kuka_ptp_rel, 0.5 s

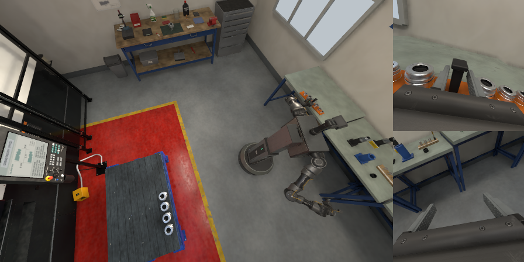R joints -52 38 71 115 -57 1 -119, 285 -640 936, 83 0 -56, 0 -100 0, 110. L joints 31 57 -67 67 42 -19 -105, 655 639 883, 93 36 -2, 36 -93 0, 40. Torso joints 735. Base. Camera -1009 -433 2422, 0 40 -92, 100 -3 -1

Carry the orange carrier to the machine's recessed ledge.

R: PTP_REL {A1 0.06, A2 0.08, A3 -0.09, A4 -0.13, A5 0.01, A6 -0.01, A7 -0.04}
L: PTP_REL {A1 0.01, A2 -0.04, A3 -0.02, A4 0.01, A5 0.06, A6 0.02, A7 -0.05}
L: GRIP(0.0)
